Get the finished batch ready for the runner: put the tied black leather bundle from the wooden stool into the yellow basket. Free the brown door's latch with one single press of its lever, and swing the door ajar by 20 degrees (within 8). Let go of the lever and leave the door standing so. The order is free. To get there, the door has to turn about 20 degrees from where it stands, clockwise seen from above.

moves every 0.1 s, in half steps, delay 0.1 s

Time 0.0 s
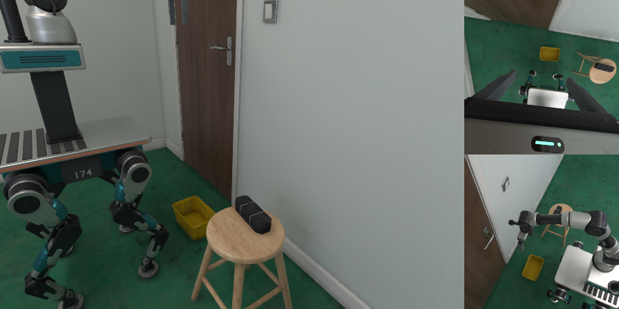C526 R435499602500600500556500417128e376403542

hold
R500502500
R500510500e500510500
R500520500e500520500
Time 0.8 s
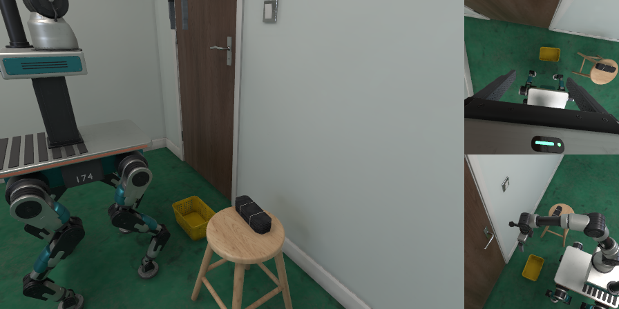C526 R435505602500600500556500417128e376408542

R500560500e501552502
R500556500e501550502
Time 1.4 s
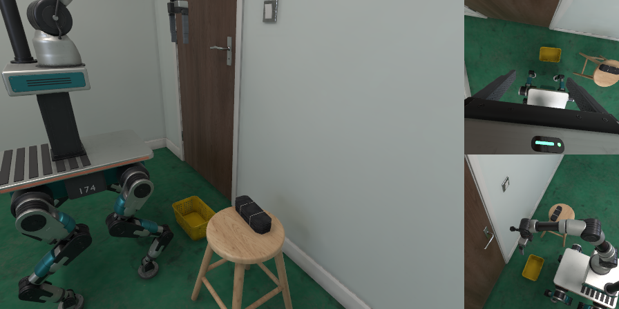C526 R435520602500600500556500417128e376422543

R500548500e500550500
R500550500e500550500
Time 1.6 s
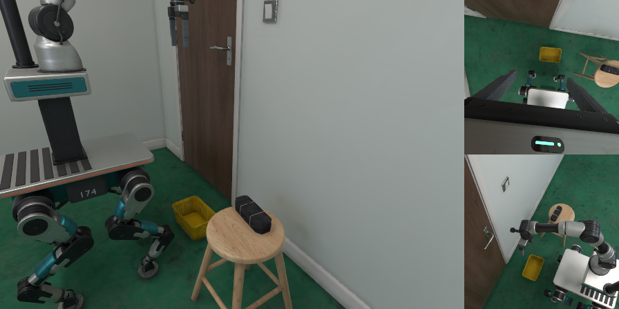C526 R435525602500600500556500417128e376426542

R500548500e500550500
R500552500e500550500
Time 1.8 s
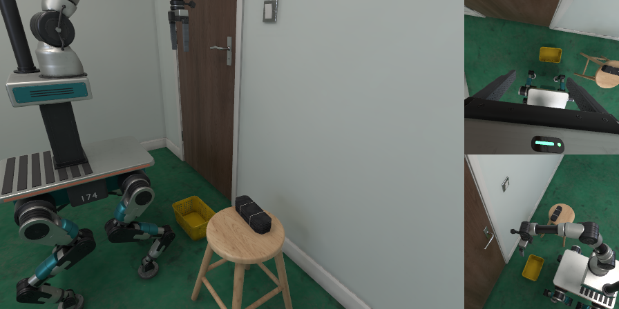C526 R435530602500600500556500417128e376433542

R500550500e500550500
R500548500e500550500
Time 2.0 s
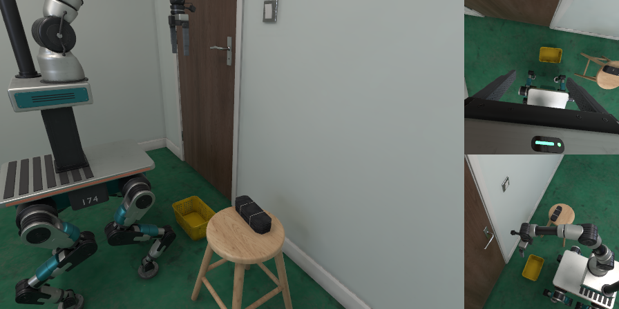C526 R435535602500600500556500417128e376437543

R500548500e500550500
R500550500e500550500
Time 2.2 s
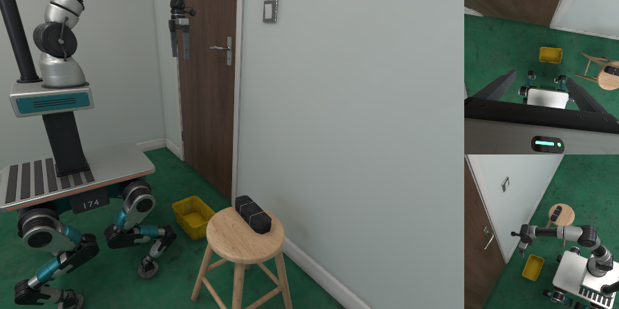C526 R435538602500600500556500417128e376440542

R500552500e500550500
R500552500e500550500
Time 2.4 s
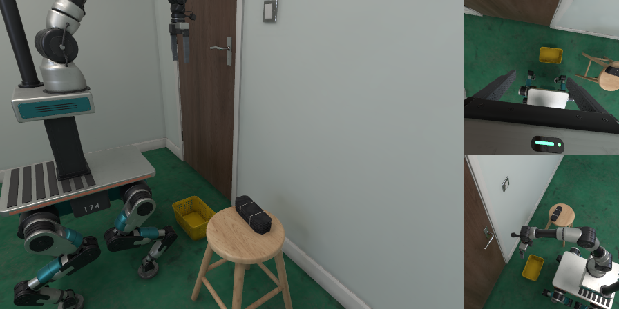C526 R435542602500600500556500417128e376444542

R500550500e500550500
R500548500e500550500
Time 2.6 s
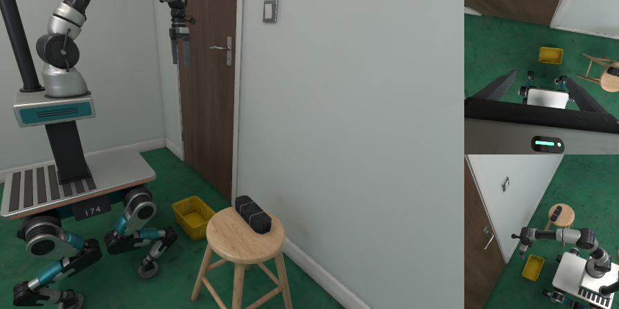C526 R435547602500600500556500417128e376448542

R500548500e500550500
R500548500e500550500
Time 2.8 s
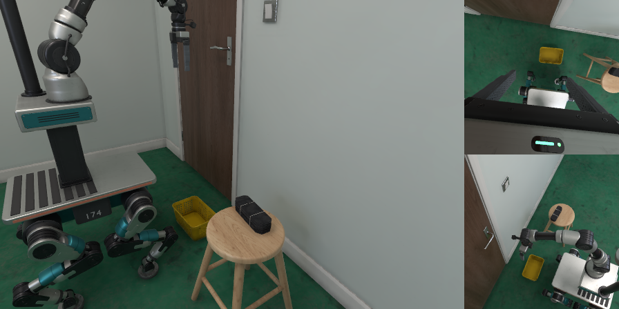C526 R435552602500600500556500417128e376455542

R500550500e500550500
R500548500e500550500
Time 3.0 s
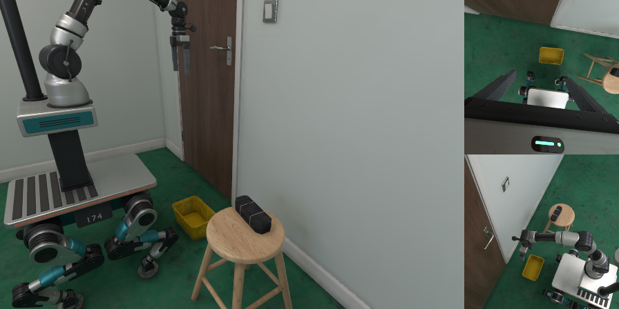C526 R435557602500600500556500417128e376460542

R500542500e499548498
R500530500e498542497
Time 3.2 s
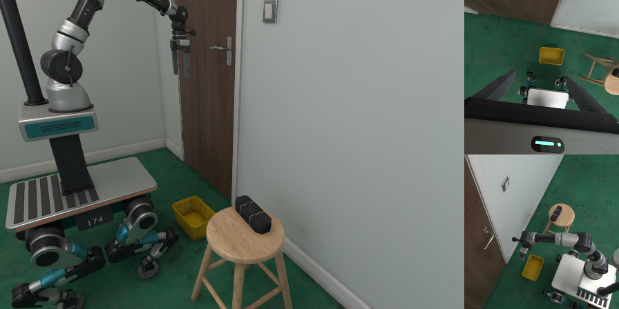C526 R435561602500600500556500417128e376464542

R500518500e499528498
hold
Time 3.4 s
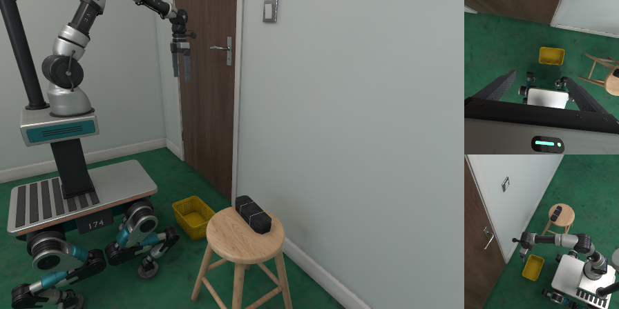C526 R435563602500600500556500417128e376467542

R500504500
hold
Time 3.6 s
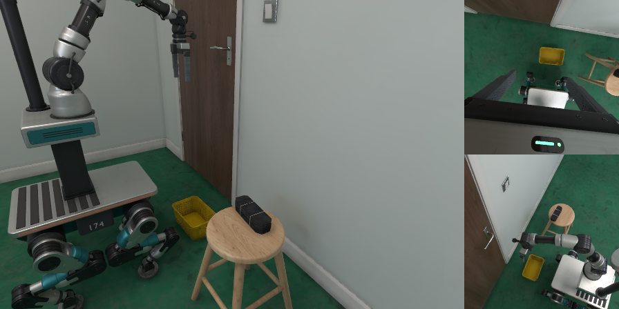C526 R435563602500600500556500417128e376467542

hold
hold
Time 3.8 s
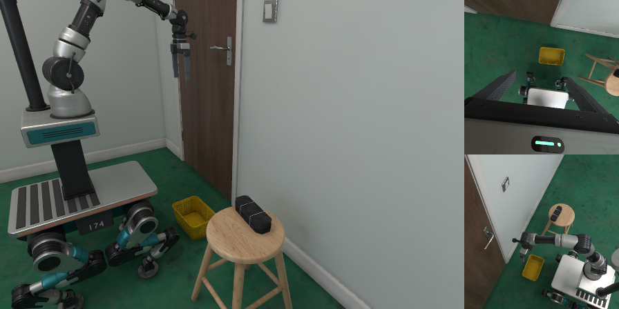C526 R435563602500600500556500417128e376467542

R505506492499502498500
R510512482500506496500
R523526465498514489500
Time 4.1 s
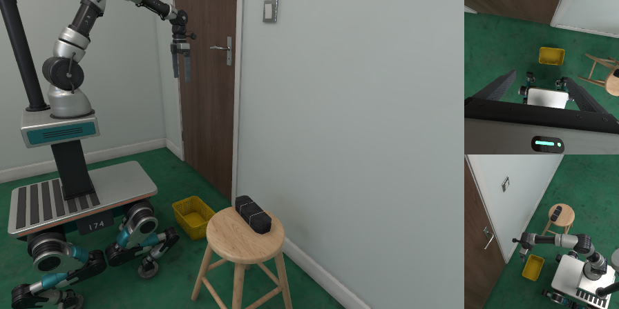C526 R435563602500600500556500417128e376467542

R537536446496522486500
R549550427495528480500
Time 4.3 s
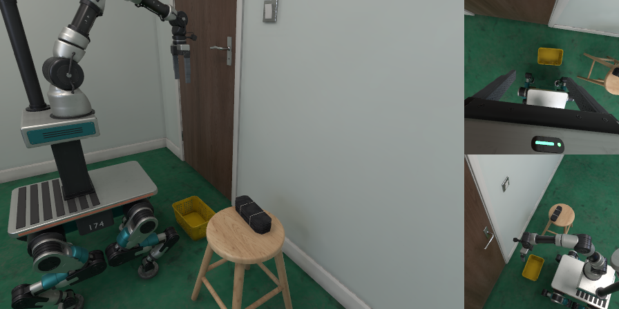C526 R437566599504600499551497414128e375466541

R559560412495534477500
R562566403493538474500
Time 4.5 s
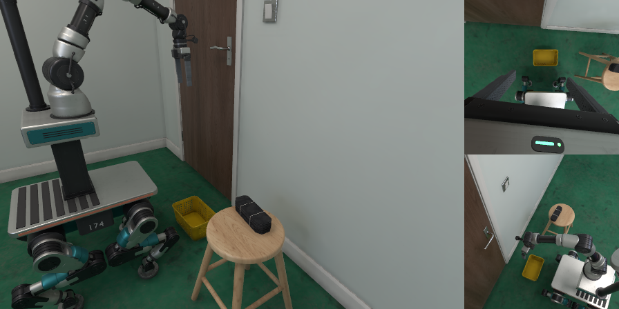C526 R442571592510599497543493410128e374466540

R565566399493538474500
R563566400493538474500
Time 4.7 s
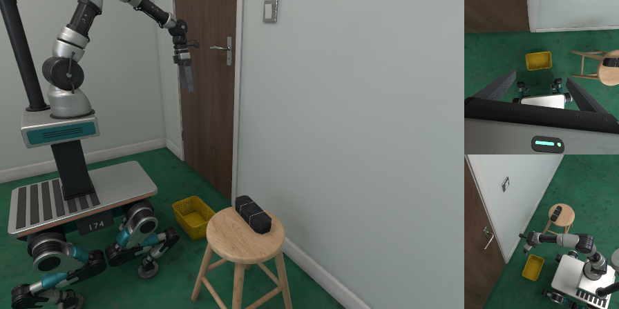C526 R446575585515599495534490407128e374466540

R565564399493538474500
R565566399492538472500
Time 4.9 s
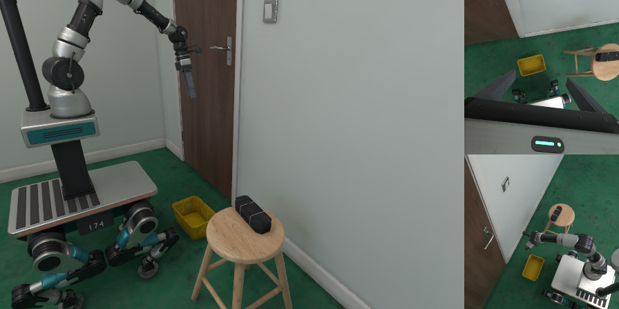C526 R452581576522597490522486404128e375466541

R563564397492538472500
R562564398492538472500
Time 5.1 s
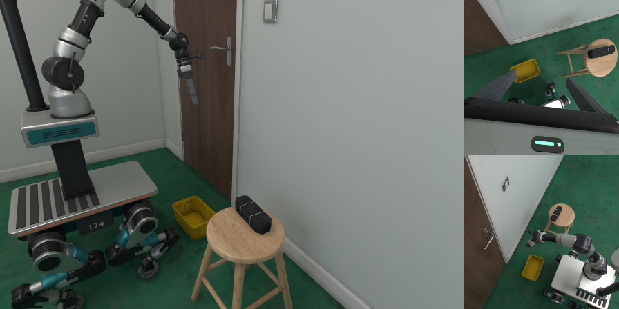C526 R458587567528595485509482402128e376468543

R562564398492538472497
R562564398492538472500
